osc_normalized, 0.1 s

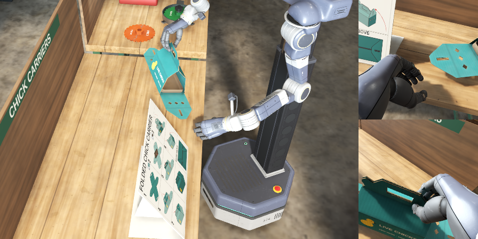R 418 -198 1059, 25 31 -92, 97 -11 23, 0, tips 15 42 122, 21 56 123, 4 57 123, -12 58 121, -27 62 109. L 413 150 902, 0 -71 -70, -100 -1 0, 21, tips 15 -29 124, 21 -64 126, 4 -65 125, -12 -65 121, -27 -67 109. Base. Camera 1032 1292 2199, -29 -65 -70, -92 38 3

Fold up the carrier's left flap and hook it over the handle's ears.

[0.000, 0.000, 0.000, 0.000, 0.000, 0.000, 1.00, 0.000, 0.000, 0.000, 0.000, 0.000, 0.000, 0.000, 0.000, 0.000, 0.000, 0.000, 0.000, 0.000, 0.000, 0.000, 0.000, 0.000, 0.000, 0.000, 0.000, 0.000, 0.56, 0.000, 0.000, 0.000, 0.000, 0.000, 0.000, 0.000, 0.000, 0.000, 0.000, 0.000, 0.000, 0.000, 0.000, 0.000, 0.000, 0.000, 0.000]
